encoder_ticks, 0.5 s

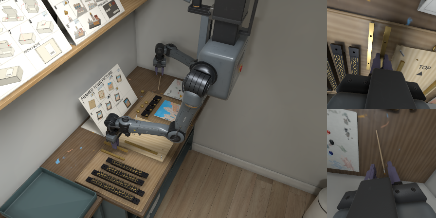R joints 25 8 26 67 -49 -95 -87, 534 -399 92, 0 1 -100, 94 34 0, 35. L joints 7 2 14 87 -4 -94 -10, 467 343 54, 0 0 -100, 0 -100 0, 11. Torso joints 557. Base. Camera -240 1229 1370, 30 -67 -68, -90 -43 2
2334,2135,2342,2813,1486,963,1057,35,2131,2065,2202,3035,1999,977,1940,11,557,0,0,2048

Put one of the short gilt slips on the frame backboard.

2334,2135,2342,2813,1486,963,1057,35,2133,2047,2182,3094,1931,916,1850,0,557,0,0,2048
